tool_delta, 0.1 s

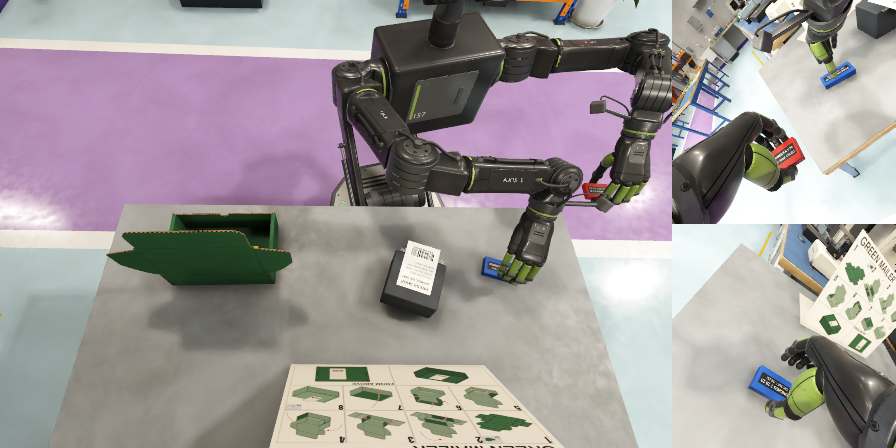R 434 790 317, 2 100 0, -29 1 -96, 66, tips 15 6 124, 21 88 125, 4 88 125, -13 88 122, -28 90 109. L 628 728 480, 0 100 0, 11 0 99, 34, tips 15 -23 124, 21 -73 125, 4 -73 125, -13 -72 121, -28 -70 109. Base. Camera 1657, 1 89 46, 100 -2 0

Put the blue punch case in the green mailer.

R498502519500500500497t500503500i500498500m500499500r500495500l500496501 L500500500500500500485t501474492i499516496m500507498r500503500l500500500 B500500500
